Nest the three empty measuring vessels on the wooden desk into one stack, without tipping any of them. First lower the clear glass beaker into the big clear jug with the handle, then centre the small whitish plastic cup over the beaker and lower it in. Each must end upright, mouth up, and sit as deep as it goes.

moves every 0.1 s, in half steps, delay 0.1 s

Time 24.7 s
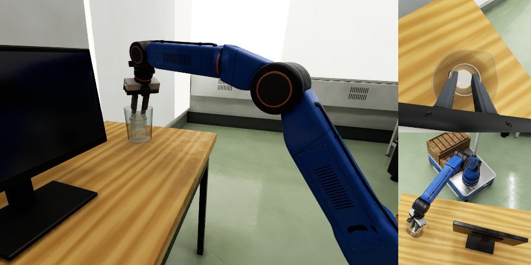C520 R432566482477592532581500559030

hold
hold
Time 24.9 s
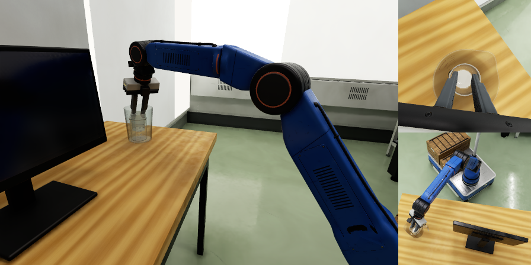C520 R432566482477592531581500559030

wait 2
R503494500500500500490
R503494500500500500490
R503494500500500500490
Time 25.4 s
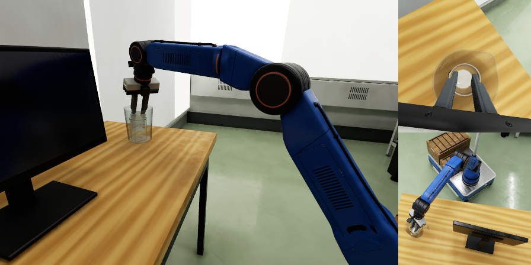C520 R432566482478592531581500559030

R503494500500500500490
R503496500500500500494
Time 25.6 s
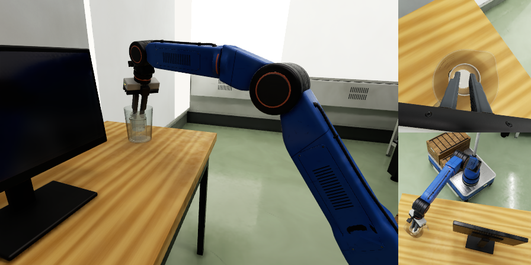C520 R432566482478592531581500559020

hold
hold
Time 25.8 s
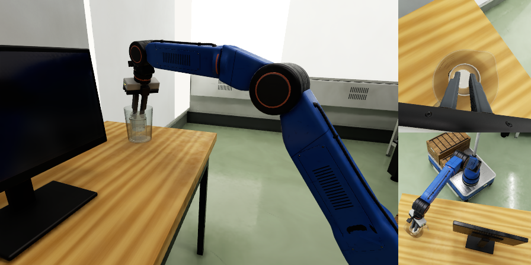C520 R432566482478592531581500559020

hold
R503492500
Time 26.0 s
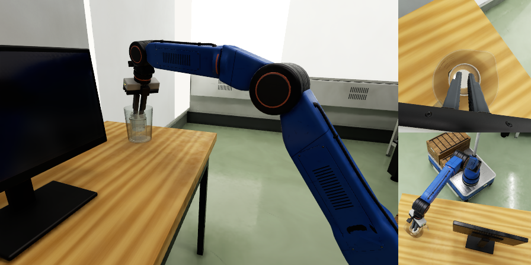C520 R432566482478592531581500559014

R503478500
R503462500
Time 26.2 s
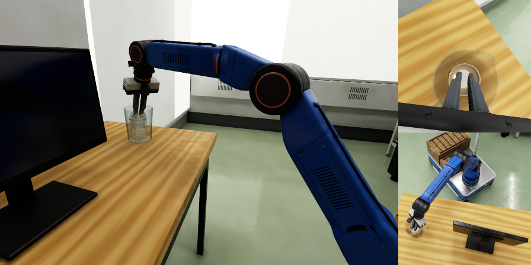C520 R432566482478592531581500559014

R501444498
R503430500
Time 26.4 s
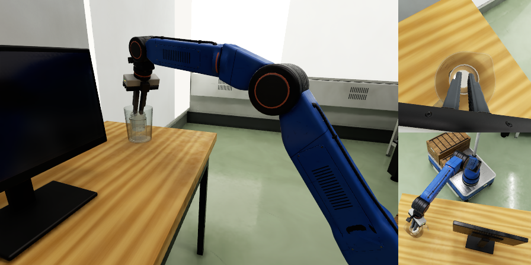C520 R432560482478592531581500559014

R509420494
R519418487
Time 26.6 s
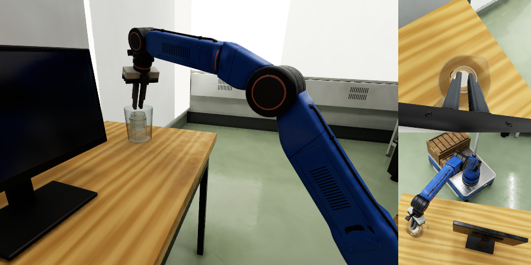C520 R433552482478592531581500559014

R533424475
R548436466502500501540
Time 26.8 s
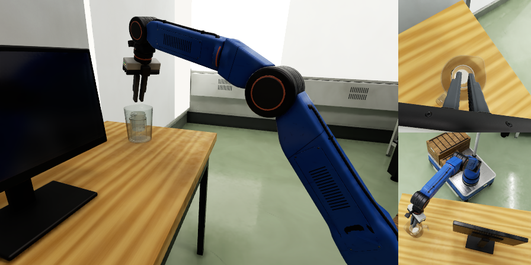C520 R435546480478592531581500559014

R559448457500500500540
R564458453500500500540
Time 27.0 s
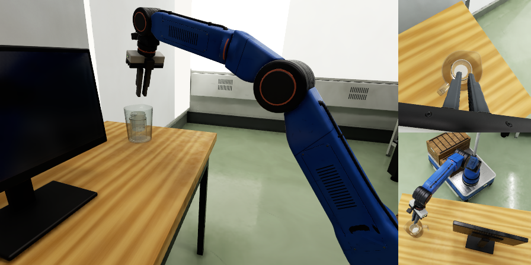C520 R442539475477592532581500559014

R564470453500500500540
R563476455500500500540
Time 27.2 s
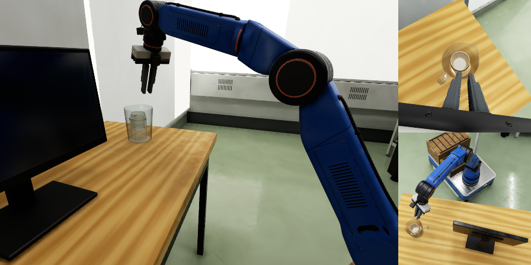C520 R448536470477592532581500559036

R553484462498500499540
R539488471498500499540
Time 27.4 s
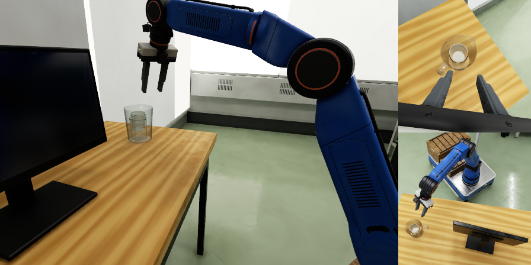C520 R453535466477592532581500559054

R522492484500500500540
R509494494500500500540
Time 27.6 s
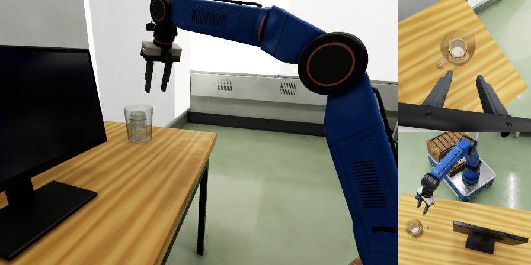C520 R456534464477592532581500559085

R503496500500500500540
R503496500499500502534
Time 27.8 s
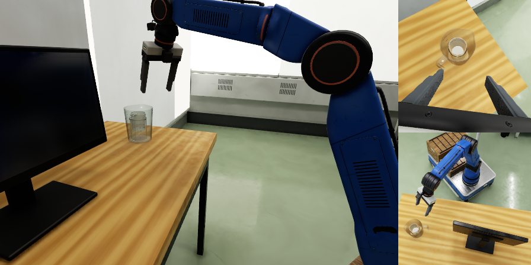C520 R456534464477592532581500559094

hold
R503494500500500500500
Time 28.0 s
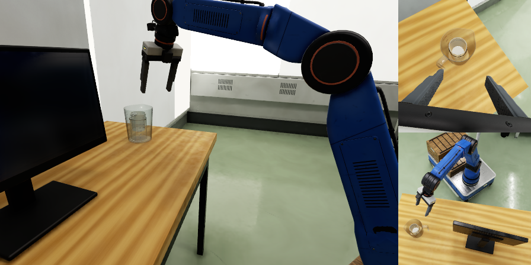C520 R456534464477592532581500559094

hold
R503496500
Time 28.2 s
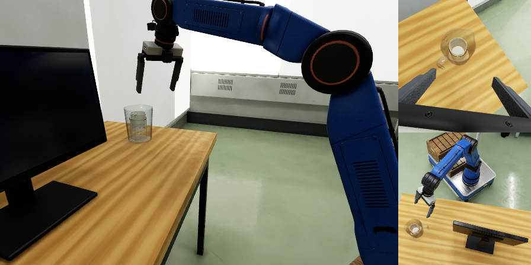C520 R456534464477592532581500559128

hold
hold
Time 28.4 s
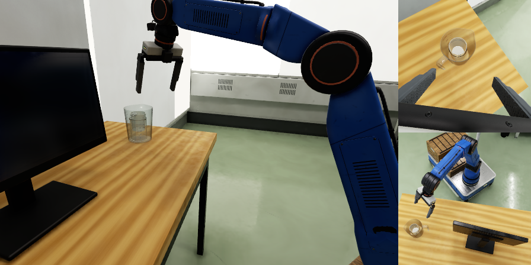C520 R456534464477592532581500559128

hold
hold
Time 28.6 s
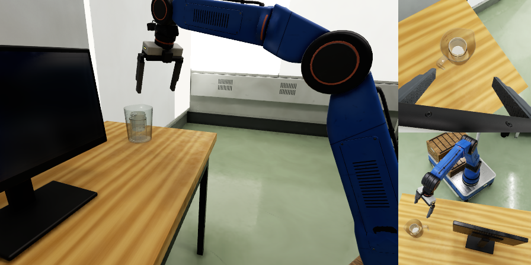C520 R456534464477592532581500559128

hold
hold
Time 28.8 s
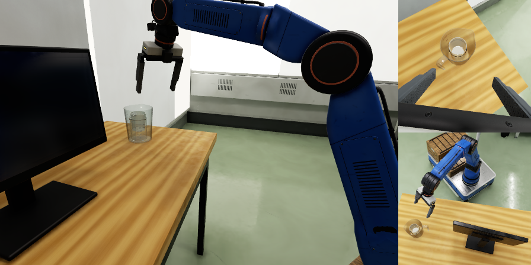C520 R456534464477592532581500559128

hold
hold
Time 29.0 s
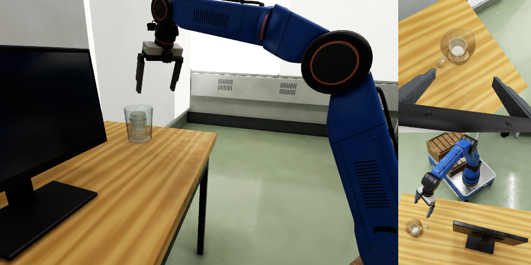C520 R456534464477592532581500559128

done
